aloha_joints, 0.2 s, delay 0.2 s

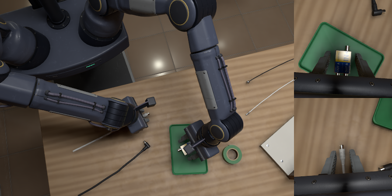R joints -26 62 18 82 -20 39 -47, 436 186 16, -5 37 -93, 99 13 0, 28. L joints 20 50 8 66 -3 62 -97, 592 287 24, 5 -38 -92, -99 -13 0, 54. Torso joints 453. Camera 633 141 913, -27 8 -96, 33 94 -1
[0.353, 0.870, 0.132, 1.152, -0.050, 1.081, -1.697, 0.49, -0.456, 1.089, 0.305, 1.435, -0.348, 0.688, -0.816, 0.26, 0.453]

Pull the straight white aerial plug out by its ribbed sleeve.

[0.329, 0.802, 0.138, 1.131, -0.048, 1.168, -1.667, 0.49, -0.471, 1.010, 0.331, 1.420, -0.324, 0.782, -0.805, 0.26, 0.453]
